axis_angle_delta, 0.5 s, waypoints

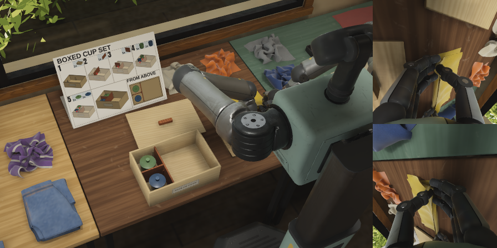R 502 -178 27, 50 1 -87, -87 0 -50, 0, tips 0 -12 145, 23 -1 146, 0 6 148, -23 0 146. L 498 22 26, 50 0 -86, 86 1 50, 0, tips 0 11 145, 23 2 145, 0 -6 148, -23 2 145. Base. Camera -526 773 1554, 55 -30 -78, -42 -90 5

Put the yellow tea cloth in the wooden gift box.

right position: 0.0 0.0 0.1; gripper: 2.1; thumb: 0.0 -1.0 0.0; index: 0.0 1.9 0.1; middle: 0.0 1.4 -0.1; ring: 0.0 2.0 0.1
left position: 0.0 0.0 0.1; gripper: 2.1; thumb: 0.0 1.1 0.1; index: 0.0 -2.0 0.2; middle: 0.0 -1.4 -0.1; ring: 0.0 -1.9 0.1
base: 0.0 0.0 0.0
